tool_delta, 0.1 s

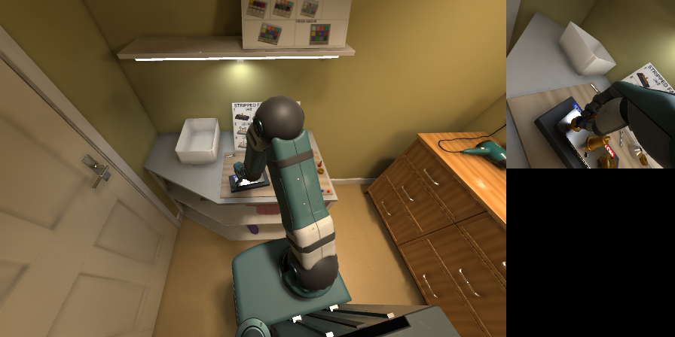R -70 733 526, -1 99 12, -45 -11 89, 2, tips 15 37 124, 23 53 125, 7 56 126. Base. Head -12 52. Camera 821, 0 78 62, 100 0 0

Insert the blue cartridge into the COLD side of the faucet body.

R500500508501501501498t501506498i500499499m499496498 B500500500
